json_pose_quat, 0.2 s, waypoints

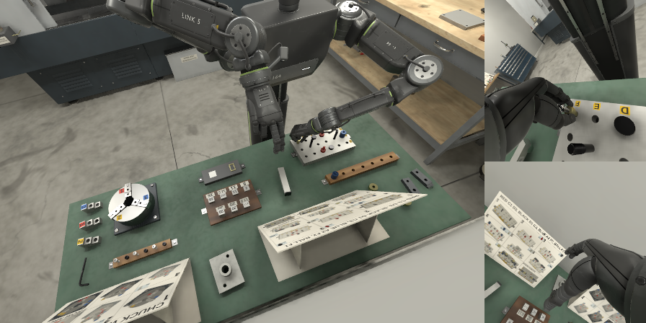R 447 -228 427, 0 0 -100, 100 0 0, 81, tips 13 -11 103, 20 89 104, 5 90 105, -8 33 56, -18 32 51. L 231 9 51, 0 0 -100, 70 71 0, 11, tips 13 -26 105, 20 -49 106, 6 -50 105, -9 -35 47, -18 -35 43. Base. Camera 758 -368 815, -55 11 -83, 32 94 -8
{"right": {"position": [0.447, -0.228, 0.427], "rotation": [0.001, -0.707, -0.707, 0.000], "gripper": 0.081, "thumb": [0.013, -0.011, 0.103], "index": [0.020, 0.089, 0.104], "middle": [0.005, 0.090, 0.105], "ring": [-0.008, 0.033, 0.056], "little": [-0.018, 0.032, 0.051]}, "left": {"position": [0.231, 0.009, 0.051], "rotation": [0.002, -0.381, -0.925, -0.001], "gripper": 0.011, "thumb": [0.013, -0.026, 0.105], "index": [0.020, -0.049, 0.106], "middle": [0.006, -0.050, 0.105], "ring": [-0.009, -0.035, 0.047], "little": [-0.018, -0.035, 0.043]}, "base": [0.000, 0.000, 0.000]}

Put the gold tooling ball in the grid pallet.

{"right": {"thumb": [0.013, -0.010, 0.103]}, "left": {"position": [0.231, 0.009, 0.047], "gripper": 0.000, "thumb": [0.015, -0.040, 0.101], "index": [0.019, -0.042, 0.103], "middle": [0.005, -0.045, 0.103], "ring": [-0.009, -0.036, 0.047]}}
